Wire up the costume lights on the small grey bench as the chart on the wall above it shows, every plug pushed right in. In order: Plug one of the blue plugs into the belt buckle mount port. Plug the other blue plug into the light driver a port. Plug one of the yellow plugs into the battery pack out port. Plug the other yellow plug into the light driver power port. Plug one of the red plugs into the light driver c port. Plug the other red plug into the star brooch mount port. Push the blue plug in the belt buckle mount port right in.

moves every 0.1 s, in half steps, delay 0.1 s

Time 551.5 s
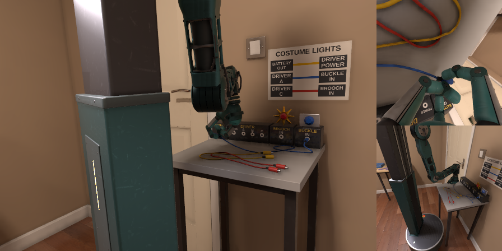C512 R525565485468587538444451566021t500529604i512507634m488507634e512518413

R537498525505580504500
R536500528503582500500
R536502531502582499500
R536502531500582500500
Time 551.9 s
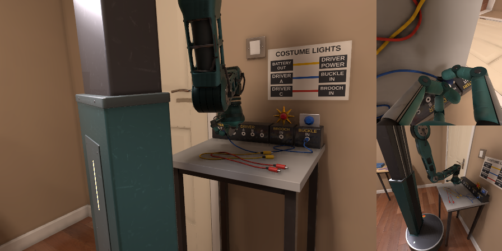C512 R533565491493584554490446583021t500529604i512507634m488507634e513518413

R537502529498580501500
R537508532495578504500
R535520536488556507500
R533530537482532509500
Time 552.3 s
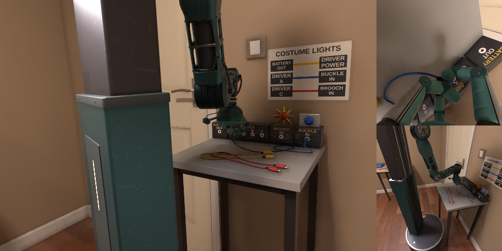C512 R542566497523585548538447576021t500529604i512507634m488507634e514516421

R526524531484514509500
R515512519492506506500
R506502508497500502500
hold
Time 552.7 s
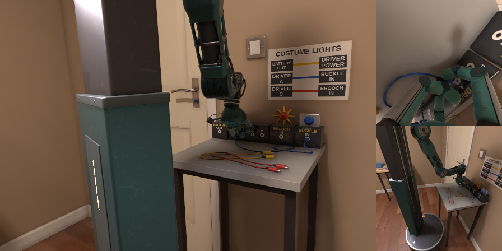C512 R547571503525590535552457574021t500529604i512507634m488507634e520510433

hold
hold
R504502505492500506500
R507504510484500512500
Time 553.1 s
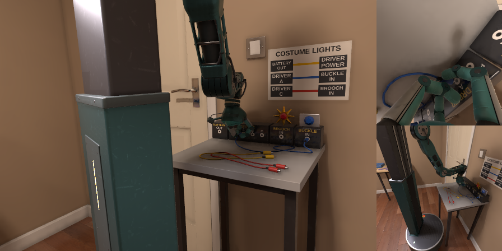C512 R547571503524591535552457574021t500529604i512507634m488507634e520510434

R510502510
R509500508495502504500
R505498506
R502498506500500500500
